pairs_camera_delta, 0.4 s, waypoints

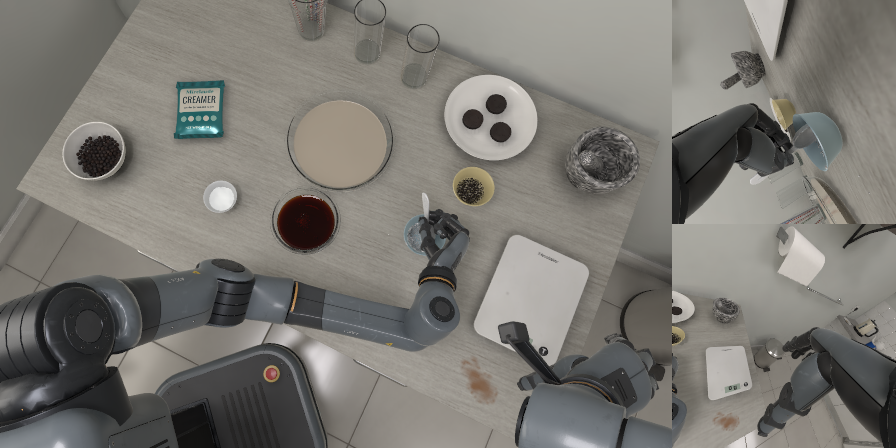R 285 171 620, 1 24 97, 95 -32 6, 96, tips 17 -13 122, 29 106 123, 6 107 125, -18 107 121. L 179 -4 1004, -40 -68 61, -91 35 -20, 0, tips 17 -40 123, 24 -56 124, 6 -54 123, -14 -43 57. Camera 1053, -1 -24 -97

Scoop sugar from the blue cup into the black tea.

R: position x=+0 y=+0 z=+0 | L: position x=-14 y=+5 z=-1 rotation rx=-1.9 ry=-4.8 rz=+1.0 thumb thumb_x=+1 thumb_y=-12 thumb_z=-4 index index_x=+0 index_y=+6 index_z=-2 middle middle_x=+0 middle_y=+5 middle_z=-3 ring ring_x=+0 ring_y=+0 ring_z=+0
